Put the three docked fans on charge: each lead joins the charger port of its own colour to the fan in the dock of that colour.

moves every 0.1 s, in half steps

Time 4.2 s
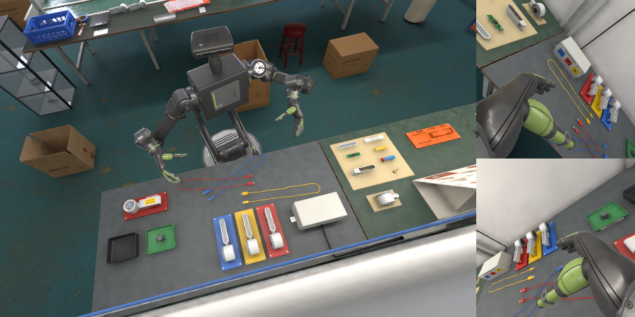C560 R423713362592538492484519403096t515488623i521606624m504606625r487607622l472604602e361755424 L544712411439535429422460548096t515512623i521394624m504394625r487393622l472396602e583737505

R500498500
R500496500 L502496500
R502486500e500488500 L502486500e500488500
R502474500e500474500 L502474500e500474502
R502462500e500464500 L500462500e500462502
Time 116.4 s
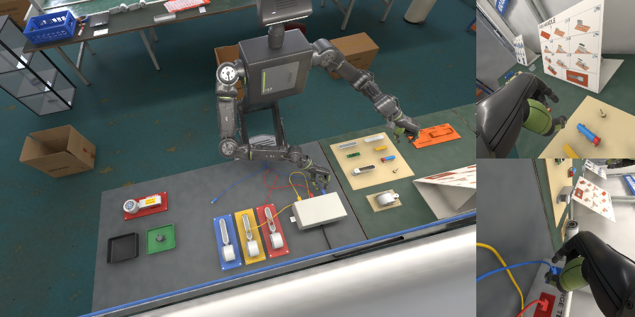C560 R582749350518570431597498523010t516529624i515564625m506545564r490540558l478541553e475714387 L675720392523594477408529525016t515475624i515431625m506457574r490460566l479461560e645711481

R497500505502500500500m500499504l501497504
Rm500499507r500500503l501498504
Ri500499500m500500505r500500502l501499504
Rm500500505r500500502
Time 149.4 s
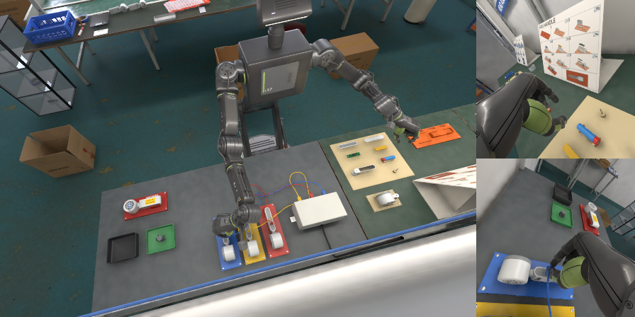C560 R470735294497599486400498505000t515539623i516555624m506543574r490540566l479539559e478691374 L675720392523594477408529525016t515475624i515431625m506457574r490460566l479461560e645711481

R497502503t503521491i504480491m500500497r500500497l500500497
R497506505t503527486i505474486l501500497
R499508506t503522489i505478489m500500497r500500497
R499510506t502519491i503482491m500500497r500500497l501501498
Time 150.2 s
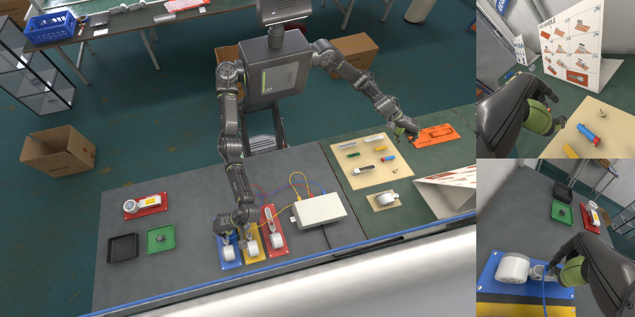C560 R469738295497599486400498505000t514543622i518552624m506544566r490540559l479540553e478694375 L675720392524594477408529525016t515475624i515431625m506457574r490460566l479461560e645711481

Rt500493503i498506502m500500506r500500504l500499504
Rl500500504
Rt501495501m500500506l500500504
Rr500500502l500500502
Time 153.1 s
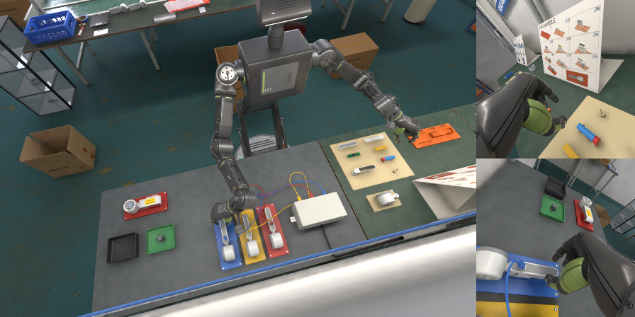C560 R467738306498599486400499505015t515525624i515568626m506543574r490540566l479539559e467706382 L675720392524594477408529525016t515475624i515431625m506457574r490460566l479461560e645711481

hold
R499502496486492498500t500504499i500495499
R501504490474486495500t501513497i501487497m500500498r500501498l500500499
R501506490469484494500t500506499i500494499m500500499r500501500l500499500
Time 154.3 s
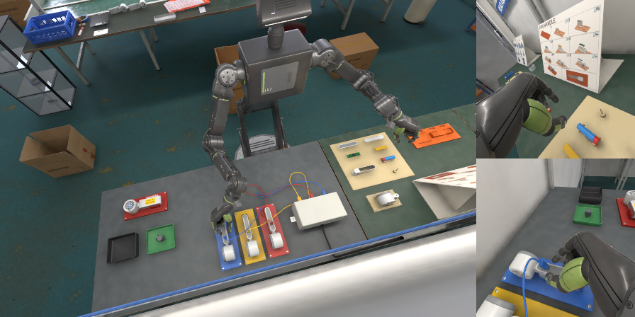C560 R469740298517578440403504477011t515528624i515564626m506543574r490541566l479539559e454722399 L675720392524594477408529525016t515475624i515431625m506457574r490460566l479461560e645711481

hold
hold
R500498494510500502500
R500496485521500505500e516470461
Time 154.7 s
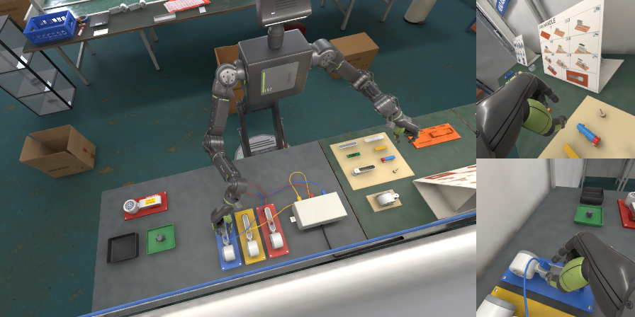C560 R469741297516581443403503477011t515528625i515564626m506543574r490541566l479539559e454721398 L675720392524594477408529525016t515475624i515431625m506457574r490460566l479461560e645711481

R503494482527500507500
R502494484527500507500
R503496488517500504500
R501496490508500502500
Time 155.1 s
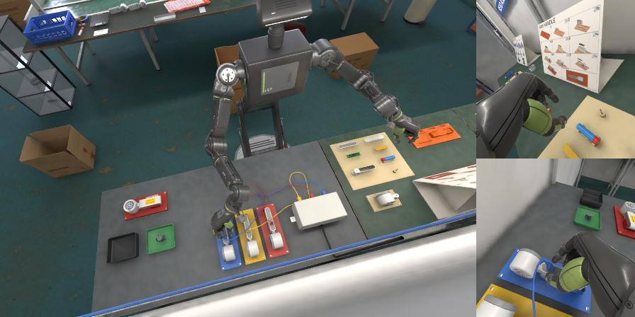C560 R470740294513589457403503477011t515528625i515564626m506543574r490541566l479539559e459714390 L675720392523594477408529525016t515475624i515431625m506457574r490460566l479461560e645711481

R500498494
hold
R500498502500500500500
R498498501
Rt500506500i501494500
R498498501
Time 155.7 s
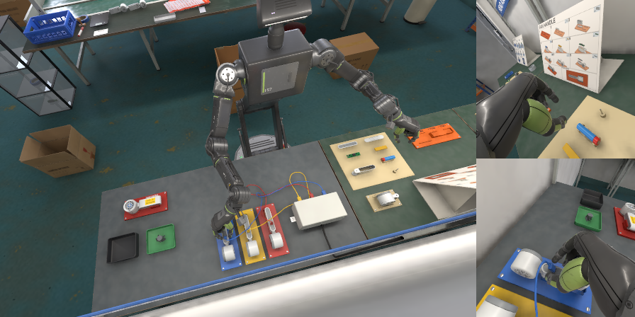C560 R470740293513590458403503477009t515529625i515563626m506543574r490541566l479539559e460713389 L675720392524594477408529525016t515475624i515431625m506457574r490460566l479461560e645711481

Rt500506500i501494500
Rt499505500i500494500
Rt500501499i500497499
Rt501506498i501493497m500500499r500500499l500500499
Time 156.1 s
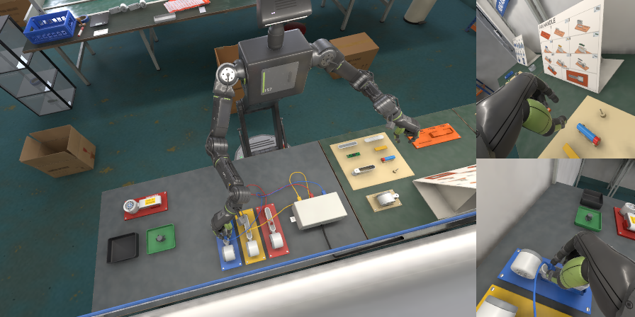C560 R470740293513590458403503477002t515534625i516558626m506543574r490541566l479539559e460713389 L675720392524594477408529525016t515475624i515431625m506457574r490460566l479461560e645711481

Rt501511496i502489496m500500497r500500497l501500497
Rt501514495i502488495
Ri502488496m500500497r500500497l501501497
Rt501513496m500500497r500500497
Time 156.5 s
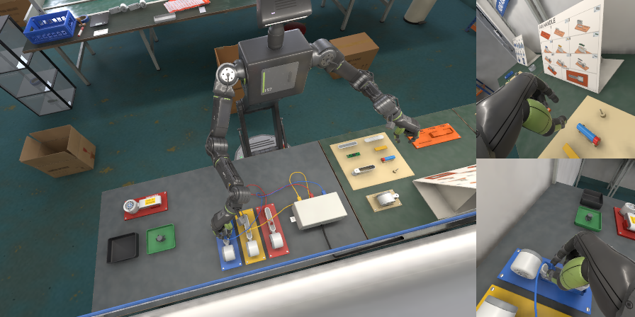C560 R470740293513590458403503477001t515535624i516558625m506544571r490541562l479540556e460713389 L675720392524594477408529525016t515475624i515431625m506457574r490460566l479461560e645711481

Rm500500497l500500498
Ri502487495m500500497r500500497l500500498
hold
Rt502512496m500500497r500501497l500501498
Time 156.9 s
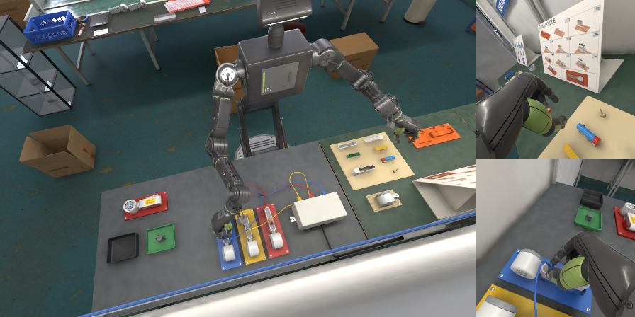C560 R470740294513590458403503477000t515535624i517558625m506544567r490541559l479540554e460713389 L675720392524594477408529525016t515475624i515431625m506457574r490460566l479461560e645711481

hold
Rm500500497l500501498
Rm500501498r499501498
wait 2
R497500503496500499500
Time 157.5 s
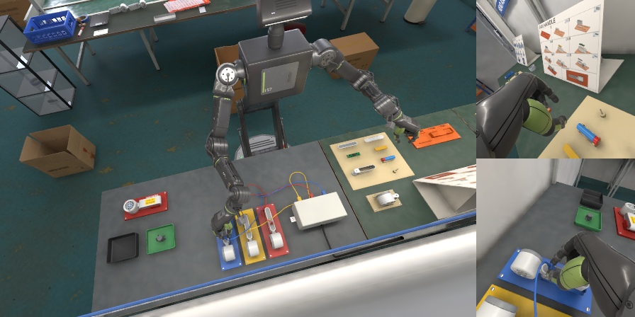C560 R470740294513590458403503477001t515535624i517558625m506545564r490542556l478541551e460713389 L675720392524594477408529525016t515475624i515431625m506457574r490460566l479461560e645711481

R497502505493500496500
R496502507489502493500
R496502507485504492500
R494502509484504492500
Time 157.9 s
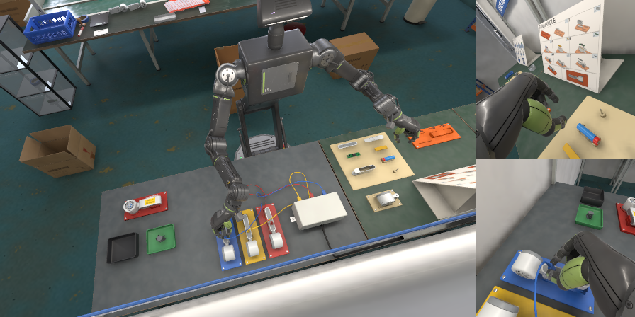C560 R470740294515586451403505478001t516535624i517557625m506545564r490542556l478541551e458716392 L675720392524594477408529525016t515475624i515431625m506457574r490460566l479461560e645711481

R494502509484504492500
R494504509484504492500
R496504509486504490500
R496504507487502493500
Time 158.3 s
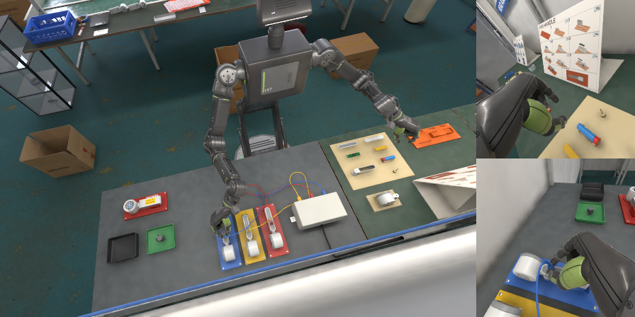C560 R469740295519578440402509480001t516535624i517557625m506545564r490542556l478541551e455720397 L675720392523594477408529525016t515475624i515431625m506457574r490460566l479461560e645711481

R497504505489502495500
hold
hold
hold
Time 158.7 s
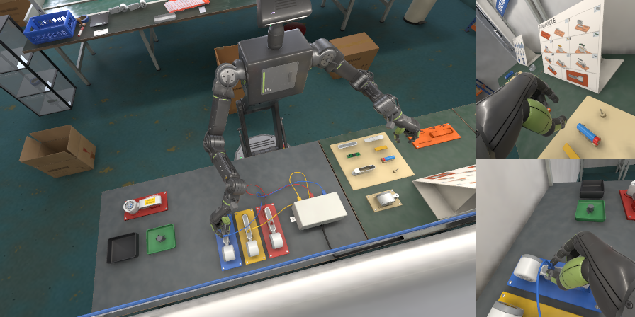C560 R469741296520575436402510481001t516535624i517557625m506545564r490542556l478541551e455721399 L675720392523594477408529525016t515475624i515431625m506457574r490460566l479461560e645711481

R497502503501502496500t501519493i502481492r500501500
R497502505502506492500t502524490i504476489
R499506504m500500499
R500510502
